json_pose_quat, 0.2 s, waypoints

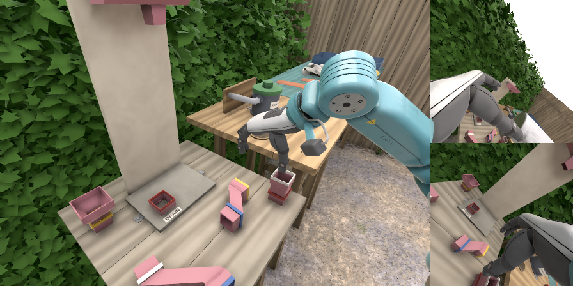R 453 -357 260, 10 -16 -98, 97 22 6, 83, tips 15 -2 125, 21 96 125, 4 96 125. L 177 251 643, 14 -99 0, -99 -14 -3, 96, tips 15 12 123, 21 -106 124, 4 -106 125. Base. Head -37 33. Camera 216 -53 535, 68 -50 -54, -60 -80 0
{"right": {"position": [0.453, -0.357, 0.260], "rotation": [0.091, 0.622, 0.777, -0.033], "gripper": 0.083, "thumb": [0.015, -0.002, 0.125], "index": [0.021, 0.096, 0.125], "middle": [0.004, 0.096, 0.125]}, "left": {"position": [0.177, 0.251, 0.643], "rotation": [0.454, 0.529, -0.471, 0.541], "gripper": 0.096, "thumb": [0.015, 0.012, 0.123], "index": [0.021, -0.106, 0.124], "middle": [0.004, -0.106, 0.125]}, "base": [0.000, 0.000, 0.000], "head": [-0.638, 0.571]}

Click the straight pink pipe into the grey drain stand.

{"right": {"position": [0.458, -0.387, 0.230], "rotation": [0.149, 0.612, 0.771, -0.092], "thumb": [0.015, -0.002, 0.124]}}
